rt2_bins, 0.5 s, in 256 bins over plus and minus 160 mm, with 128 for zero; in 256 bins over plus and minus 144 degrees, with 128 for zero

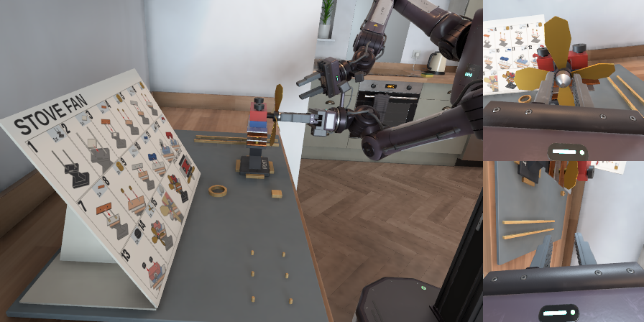R 581 -115 204, 89 24 -40, 34 23 91, 34. L 652 61 164, 100 0 1, 0 -98 -18, 28. Base. Camera 757 853 381, 0 -91 -40, -100 -2 5

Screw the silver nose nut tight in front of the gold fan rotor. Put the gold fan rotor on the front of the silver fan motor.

0 128 128 128 128 128 128 176 126 128 128 128 128 128 173 128 128 128
